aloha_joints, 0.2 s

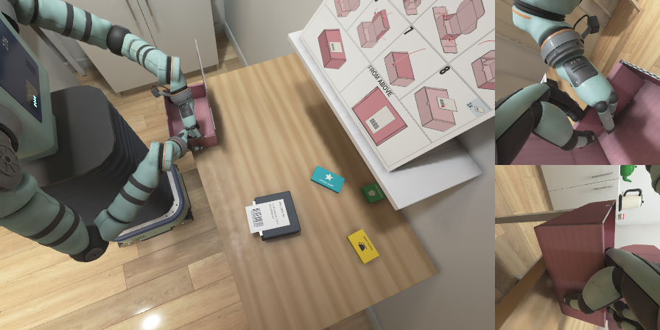R joints 4 22 -22 121 50 -69 -48, 410 -116 768, 60 -7 -80, 11 99 0, 9, tips 11 25 104, 15 46 106, 4 48 105. L joints 49 14 -49 96 72 -79 -11, 419 -102 823, 24 -6 -97, 11 99 -3, 26, tips 13 -20 105, 16 -58 104, 3 -59 106. Torso joints 229. Base. Camera 418 -537 1506, 15 36 -92, 93 -36 1
[0.858, 0.243, -0.858, 1.678, 1.257, -1.384, -0.188, 0.32, 0.013, -0.020, 0.105, 0.016, -0.058, 0.104, 0.003, -0.059, 0.106, 0.066, 0.378, -0.377, 2.113, 0.876, -1.199, -0.833, 0.11, 0.011, 0.025, 0.104, 0.015, 0.046, 0.106, 0.004, 0.048, 0.105, 0.229, 0.000, 0.000, 0.000]

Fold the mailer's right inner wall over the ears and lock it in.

[0.854, 0.239, -0.871, 1.650, 1.241, -1.384, -0.201, 0.32, 0.013, -0.020, 0.104, 0.018, -0.060, 0.107, 0.004, -0.059, 0.106, 0.070, 0.379, -0.375, 2.111, 0.880, -1.201, -0.831, 0.32, 0.012, 0.016, 0.104, 0.015, 0.059, 0.104, 0.004, 0.059, 0.105, 0.228, 0.000, 0.000, 0.000]
